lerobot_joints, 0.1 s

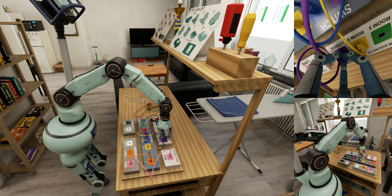R joints 15 50 79 -2 45 -43, 574 -172 888, 1 -5 -100, 88 48 -2, 3, tips 0 -11 145, 4 3 142, -9 8 145. Torso joints 316. Base. Camera 351 -819 1580, 14 85 -50, 99 -16 0
{"j1.pos": 15.3, "j2.pos": 50.3, "j3.pos": 79.0, "j4.pos": -2.2, "j5.pos": 45.1, "j6.pos": -42.6, "grip.pos": 2, "thumb_x.pos": 0.0, "thumb_y.pos": -11.0, "thumb_z.pos": 144.7, "index_x.pos": 4.1, "index_y.pos": 3.4, "index_z.pos": 142.3, "middle_x.pos": -9.0, "middle_y.pos": 8.0, "middle_z.pos": 144.7, "t1.pos": 315.8, "forward.pos": 0.0, "left.pos": 0.0, "turn_left.pos": 0.0}

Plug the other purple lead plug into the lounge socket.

{"j1.pos": 15.4, "j2.pos": 51.6, "j3.pos": 78.3, "j4.pos": -1.8, "j5.pos": 44.7, "j6.pos": -43.1, "grip.pos": 16, "thumb_x.pos": 0.0, "thumb_y.pos": 13.6, "thumb_z.pos": 129.0, "index_x.pos": -19.4, "index_y.pos": -11.4, "index_z.pos": 120.2, "middle_x.pos": 20.4, "middle_y.pos": -12.2, "middle_z.pos": 118.3, "t1.pos": 315.2, "forward.pos": 0.2, "left.pos": 0.0, "turn_left.pos": 0.0}
